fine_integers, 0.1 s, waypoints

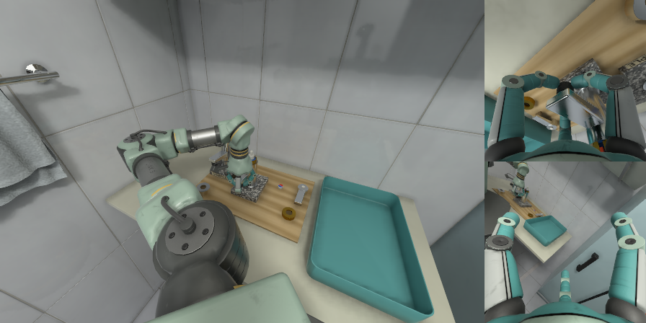R 301 -285 405, 34 94 -7, 94 -33 7, 142, tips 0 -82 147, 71 41 147, -71 41 147. L 188 569 100, 0 0 -100, -61 79 0, 21, tips 0 18 132, 15 -9 132, -17 -10 132. Base. Head 72 35. Camera 42 92 576, 25 77 -58, 95 -31 0
30099,-28512,40528,-14948,-11282,-14601,14210,0,-8182,14668,7069,4080,14674,-7071,4081,14674,18774,56903,9989,-10099,29730,-12,2112,0,1840,13192,1549,-919,13183,-1660,-978,13184,0,0,0,12588,6151

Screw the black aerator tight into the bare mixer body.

30115,-28537,40478,-14947,-11270,-14596,14210,0,-8180,14669,7068,4079,14675,-7068,4079,14675,18793,56900,9930,-9315,29976,-32,2131,0,1940,13192,1649,-919,13183,-1660,-1078,13184,-9,-26,-5,12549,6148
